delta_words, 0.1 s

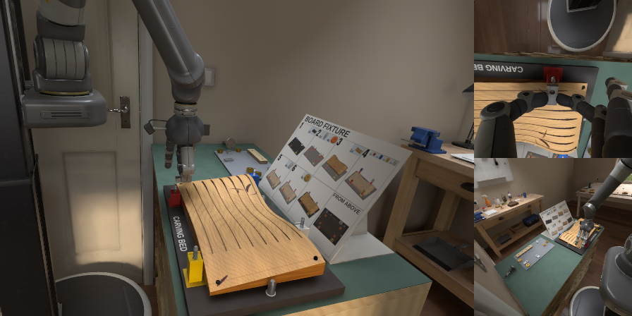R -121 310 728, -1 100 1, -32 -1 95, 12, tips 0 -20 158, 30 104 173, 0 15 160, -30 100 174. Base. Camera 407, 3 32 95, 100 -9 0

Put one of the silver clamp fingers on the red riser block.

R left 5 down 1 near 1 close 12t500503498i500500500m500496498r500500500 B500500500
